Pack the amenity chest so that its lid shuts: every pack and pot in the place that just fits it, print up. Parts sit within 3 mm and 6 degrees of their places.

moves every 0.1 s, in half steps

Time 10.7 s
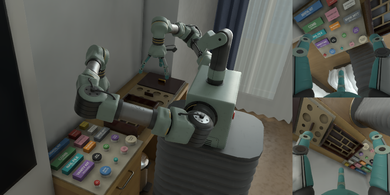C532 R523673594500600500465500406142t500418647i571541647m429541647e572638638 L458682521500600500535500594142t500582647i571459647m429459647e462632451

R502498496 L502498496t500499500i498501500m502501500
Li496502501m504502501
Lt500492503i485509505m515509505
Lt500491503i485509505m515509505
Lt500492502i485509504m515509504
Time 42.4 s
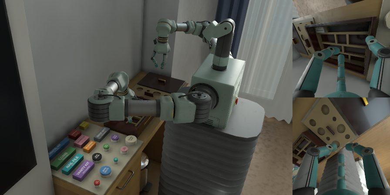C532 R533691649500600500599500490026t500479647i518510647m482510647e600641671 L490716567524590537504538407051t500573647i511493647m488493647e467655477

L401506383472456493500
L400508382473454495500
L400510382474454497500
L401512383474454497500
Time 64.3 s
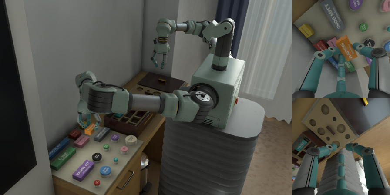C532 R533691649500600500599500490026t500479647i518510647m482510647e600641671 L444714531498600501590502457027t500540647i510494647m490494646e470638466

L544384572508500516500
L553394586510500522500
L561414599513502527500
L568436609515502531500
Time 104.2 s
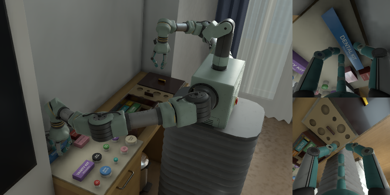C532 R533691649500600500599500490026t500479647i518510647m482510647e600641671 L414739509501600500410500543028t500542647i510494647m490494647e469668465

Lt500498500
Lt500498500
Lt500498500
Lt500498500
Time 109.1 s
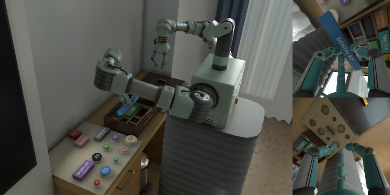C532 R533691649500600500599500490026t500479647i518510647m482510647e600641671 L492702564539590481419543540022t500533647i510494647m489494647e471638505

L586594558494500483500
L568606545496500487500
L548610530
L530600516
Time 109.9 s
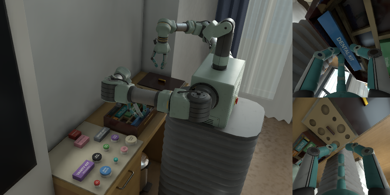C532 R533691649500600500599500490026t500479647i518510647m482510647e600641671 L506730573547586478423552538022t500533647i510494647m489494647e474661518

hold
hold
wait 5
L500496496
hold
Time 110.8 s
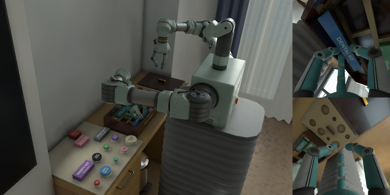C532 R533691649500600500599500490026t500479647i518510647m482510647e600641671 L506731573547586478423552537022t500533647i510494647m489494647e474662518

hold
hold
L504504494501500502500
L505508491504502503500e499502498
L504512489
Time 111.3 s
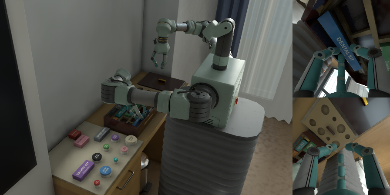C532 R533691649500600500599500490026t500479647i518510647m482510647e600641671 L506732573546586478423551538022t500533647i510494647m489494647e474662518

L504512489
L502510490501500502500
L504508494
L503508496
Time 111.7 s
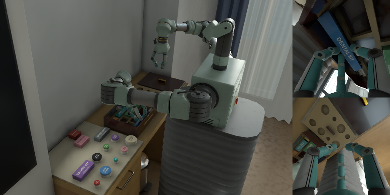C532 R533691649500600500599500490026t500479647i518510647m482510647e600641671 L507734572545587479423550538022t500533647i510494647m489494647e473663517

L503506496
hold
L501502497
hold
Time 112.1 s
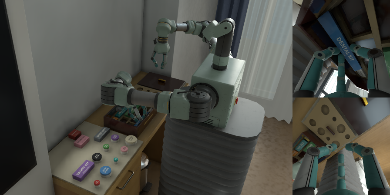C532 R533691649500600500599500490026t500479647i518510647m482510647e600641671 L507735572545587479422550538022t500533647i510494647m489494647e473663517

hold
hold
Lt500503500i502500500m499499500
Lt500505501
hold
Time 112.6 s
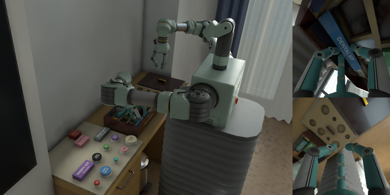C532 R533691649500600500599500490026t500479647i518510647m482510647e600641671 L507735572545587479422550538025t500535647i511494647m489493647e473664517

Lt500505501
Lt500503500
hold
Lt500501499
Lt500501499
Lt500502500
Lt500503500
Lt500503500
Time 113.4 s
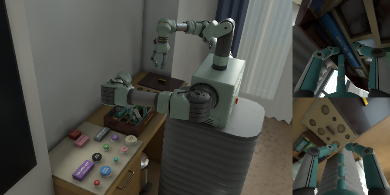C532 R533691649500600500599500490026t500479647i518510647m482510647e600641671 L507735572545587479422550538030t500543647i512494647m489493647e473664517

hold
Lt500502500
Lt500503500
L501494497t500505499
L499482498
L495466498
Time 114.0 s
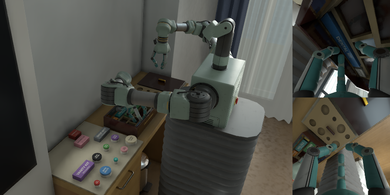C532 R533691649500600500599500490026t500479647i518510647m482510647e600641671 L507735572545587479422550538034t500548647i512494647m489493647e473663517

L481444494499496503500t500501500
L462430490498492505500
L430426480493474517500
L401434470488458526500
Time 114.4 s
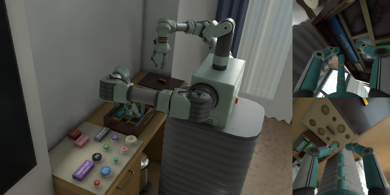C532 R533691649500600500599500490026t500479647i518510647m482510647e600641671 L502726571544588479420548535035t500549647i512494647m489493647e472656515

L376450460485440534500
L363468455485430538500e488436448
L355484453486422540500e490448452
L353496453486420540500
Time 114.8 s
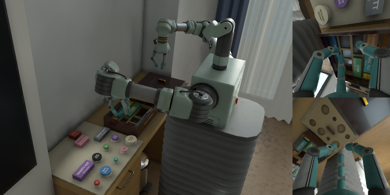C532 R533691649500600500599500490026t500479647i518510647m482510647e600641671 L482720565533593485406533501035t500549647i512494647m489493647e470645506

L353506453491418540500
L355514453494416538500
L354520451498414537500
L356524450500414536500
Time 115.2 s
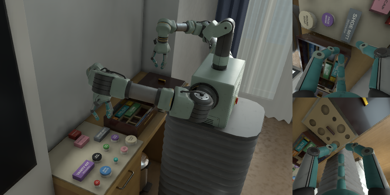C532 R533691649500600500599500490026t500479647i518510647m482510647e600641671 L459722559518598492410513458035t500549647i512494647m489493647e469642499

L359528453503414534500
L367532455507414532500e496514478
L385532460509422529500
L406530466510434524500
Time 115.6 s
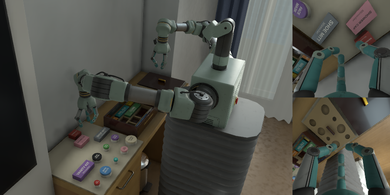C532 R533691649500600500599500490026t500479647i518510647m482510647e600641671 L437727553503600499437502423035t500549647i512494647m489493647e468644494

L430528474509452518500
L451528481506468513500
L472520489
hold
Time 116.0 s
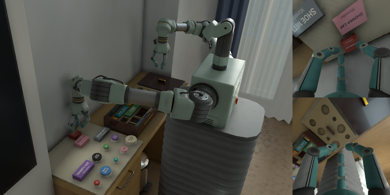C532 R533691649500600500599500490026t500479647i518510647m482510647e600641671 L427732550495600503455500411035t500549647i512494647m489493647e467647493

hold
hold
hold
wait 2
Lt500509500
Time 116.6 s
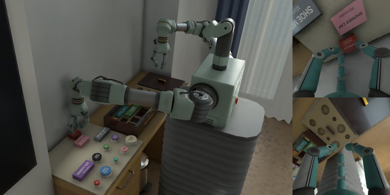C532 R533691649500600500599500490026t500479647i518510647m482510647e600641671 L427732549495600503456500410035t500549647i512494647m489493647e467647493

hold
Lt500509500
Lt500506500
Lt500505500
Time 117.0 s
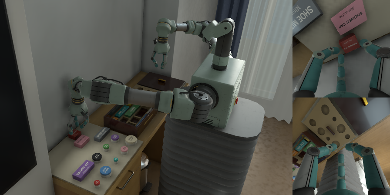C532 R533691649500600500599500490026t500479647i518510647m482510647e600641671 L427732549495600503456500410042t500560647i512494647m489493647e467647493

Lt500505500
Lt500504500
Lt500503500
Lt500502500
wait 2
L501510497500498500500t500501500
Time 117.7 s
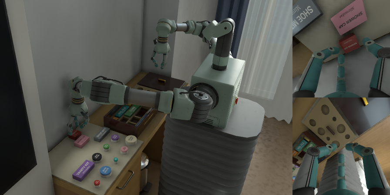C532 R533691649500600500599500490026t500479647i518510647m482510647e600641671 L427732549495600503456500410045t500565647i512494647m489493647e467647493

L502522499499498498500
L502530499
L502530499
L501524497
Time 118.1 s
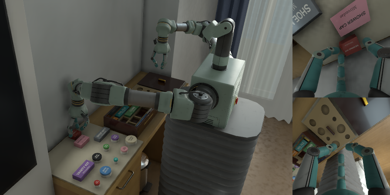C532 R533691649500600500599500490026t500479647i518510647m482510647e600641671 L427736550495600502456500410046t500565647i512494647m489493647e467650494

L501516497
hold
hold
hold
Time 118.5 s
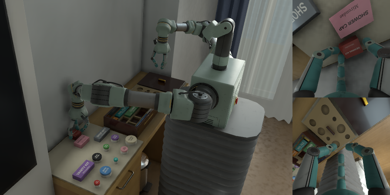C532 R533691649500600500599500490026t500479647i518510647m482510647e600641671 L427739550495600502456500410046t500565647i512494647m489493647e467652495

hold
Lt500495501i498500500m501501500
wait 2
L503498496t500496501
Lt500497500
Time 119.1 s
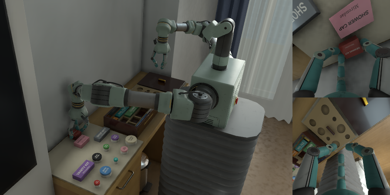C532 R533691649500600500599500490026t500479647i518510647m482510647e600641671 L427739550495600502456500410040t500560648i510494647m489494647e467652495

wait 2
Lt500498500
Lt500497500i500501500
hold
Lt500496500
hold
Lt500496500i500502499
Lt500496500
L501496497m499501500
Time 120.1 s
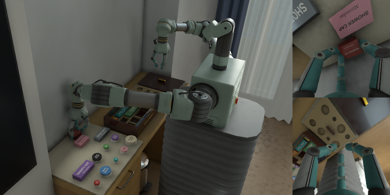C532 R533691649500600500599500490026t500479647i518510647m482510647e600641671 L427739549495600502456500410038t500557648i510493647m490493647e467652495

L501488497t500496500
L501478497
L501464497
L504452498
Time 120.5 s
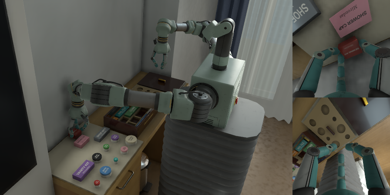C532 R533691649500600500599500490026t500479647i518510647m482510647e600641671 L427737549495600502456500410038t500556647i510493646m489493647e467651494

L504446498
L503448496e503470501
L501462497
hold
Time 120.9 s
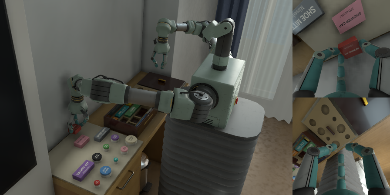C532 R533691649500600500599500490026t500479647i518510647m482510647e600641671 L427729549495600503457500410038t500556647i510493646m489493647e467646493

hold
hold
hold
L515478504
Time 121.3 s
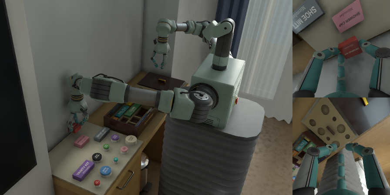C532 R533691649500600500599500490026t500479647i518510647m482510647e600641671 L426728549495600502457500410038t500556647i510493646m489493647e468645493

L532460511
L555440522
L577434531503500501500
L601438544
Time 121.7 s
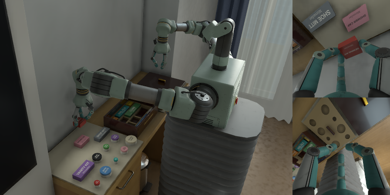C532 R533691649500600500599500490026t500479647i518510647m482510647e600641671 L434720553495600503456500410038t500556647i510493646m489493647e468639492

L619450553505500502500e517434516
L633468560506500504500
L640482563508500503500
L641498563508500503500
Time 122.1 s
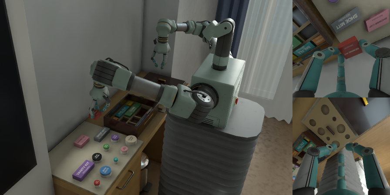C532 R533691649500600500599500490026t500479647i518510647m482510647e600641671 L454716563493600506456502410038t500556647i510493646m489493647e471628495

L643508562508500503500
L643516562509500505500
L641522563509500505500
L641530561509500505500
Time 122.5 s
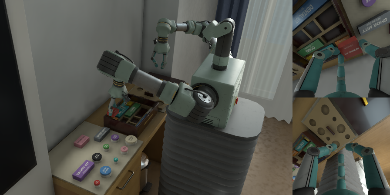C532 R533691649500600500599500490026t500479647i518510647m482510647e600641671 L475718573490599510457505410038t500556647i510493646m489493647e475624505

L638538560509500505500
L630544557509502505500
L618548552508502503500e540514601
L595550541
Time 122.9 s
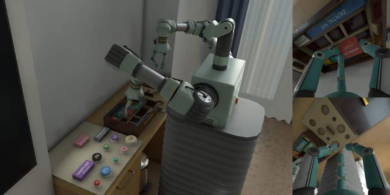C532 R533691649500600500599500490026t500479647i518510647m482510647e600641671 L495725583488598514456507411038t500556647i510493646m489493647e480624520

L574550529505500502500
L546544518
L526534507
L512520501
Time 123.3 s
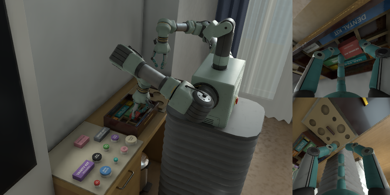C532 R533691649500600500599500490026t500479647i518510647m482510647e599641671 L502732586487598516456509411038t500556647i510493646m489493647e484628530

hold
L501502497
hold
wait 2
L502502495502502499500
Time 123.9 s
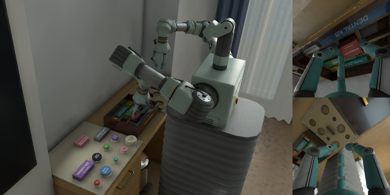C532 R533691649500600500599500490026t500479647i518510647m482510647e600641671 L502733586487598516456509411038t500556647i510493646m489493647e484629530

L501508493504502498500
L501512493
L501512493504502498500
L504508494
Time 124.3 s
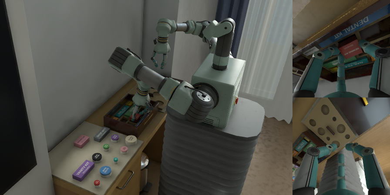C532 R533691649500600500599500490026t500479647i518510647m482510647e600641671 L502735585488598518455510411038t500556647i510493646m489493647e483631529

L505506493
L503504496497500493500
L499506498491500486500
L495512504480498485500
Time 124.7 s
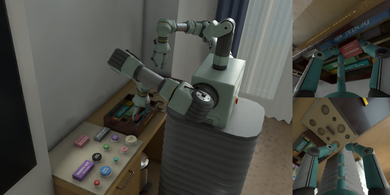C532 R533691649500600500599500490026t500479647i518510647m482510647e600641671 L503736585491598516455511411038t500556647i510493646m489493647e482632529

L495518509472498489500
L499516507475500494500
hold
hold
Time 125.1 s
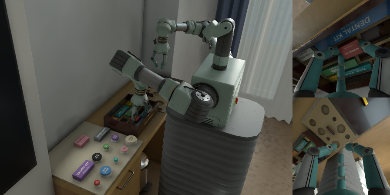C532 R533691649500600500599500490026t500479647i518510647m482510647e600641671 L502739586496600504456502410038t500556647i510493646m489493647e484635533

hold
hold
L501498497
Lt500504500i502500500m498500500
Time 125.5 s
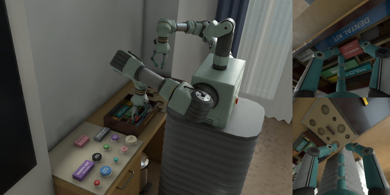C532 R533691649500600500599500490026t500479647i518510647m482510647e600641671 L502739586496600503456501410038t500556647i510493646m489493647e484635534

hold
Lt500504500m498501500
Lt500504499m499500499
Lt500504499m500500499
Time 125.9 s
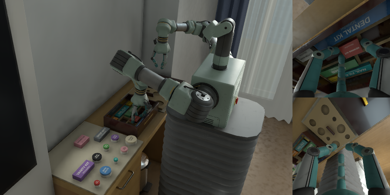C532 R533691649500600500599500490026t500479647i518510647m482510647e600641671 L502739586495600503456501410044t500562647i512493646m487494647e484635534

Lt500504499m501500499
Lm501500500
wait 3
L501482497t500501500
L500466496
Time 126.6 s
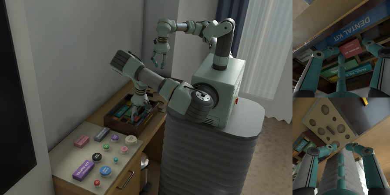C532 R533691649500600500599500490026t500479647i518510647m482510647e600641671 L502739586496600503456501410046t500565646i512493646m488494647e484635534

L497440493
L489420487500502500500
L480398476500508500500
L465382464497518499500
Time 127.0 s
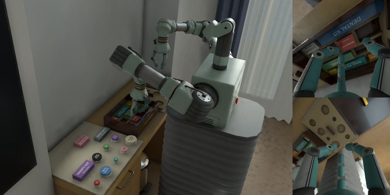C532 R533691649500600500599500490026t500479647i518510647m482510647e600641671 L501728585495600503455501411046t500565646i512493646m488494647e484628530

L449378449497532499500
L434382437496544500500
L421396425496556500500
L413410416496562500500
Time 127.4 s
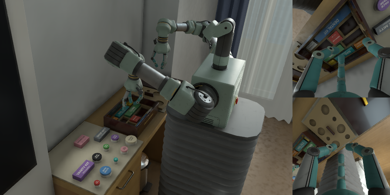C532 R533691649500600500599500490026t500479647i518510647m482510647e600641671 L492711577496600503438499421046t500565646i512493646m488494647e480619514

L405428408496570500500
L398442405496574500500
L394458400494576501500e469528386
L390470398494578501500e475536392
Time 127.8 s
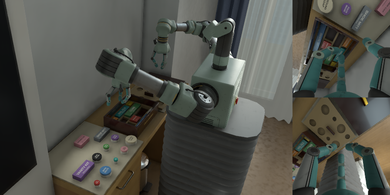C532 R533691649500600500599500490026t500479647i518510647m482510647e600641671 L476701563497600502414498450046t500565646i512493646m488494647e474620495

L390486396494580501500e477546398
L390500396495582498500e478560404
L390520398495584498500e481568414
L394536400495584498500e483578424
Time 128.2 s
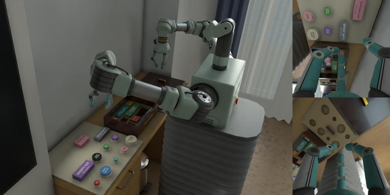C532 R533691649500600500599500490026t500479647i518510647m482510647e600641671 L459700548498600500401498490046t500565646i512493646m488494647e471627479

L401558406496580500500
L410578415496576500500
L426600429496564500500
L444614445497550499500
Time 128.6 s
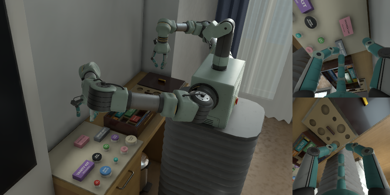C532 R533691649500600500599500490026t500479647i518510647m482510647e600641671 L444711534498600498405499531046t500565646i512493646m488494647e469641469

L465614464498532501500
L481604478
L492582488
L499560494
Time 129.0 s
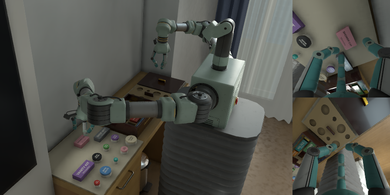C532 R533691649500600500599500490026t500479647i518510647m482510647e600641671 L440727530498600498410500543046t500565646i512493646m488494647e468653468

L501536497
hold
L502506499
hold
